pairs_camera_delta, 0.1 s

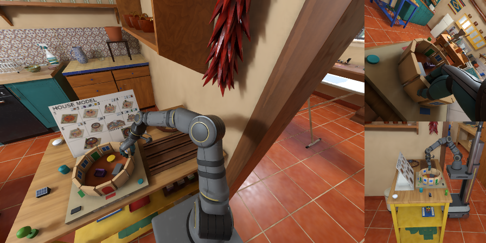R -264 170 623, -3 75 66, -87 31 -39, 7, tips 13 32 105, 18 53 106, 3 52 106. Base. Camera 614, 0 -76 -65

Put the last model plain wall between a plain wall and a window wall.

position x=+0 y=+1 z=+1 grip=+1 thumb thumb_x=+0 thumb_y=-1 thumb_z=+0 index index_x=+0 index_y=+1 index_z=+0 middle middle_x=+0 middle_y=+1 middle_z=+0 | base forward=+0 left=+0 turn_left=+0.0
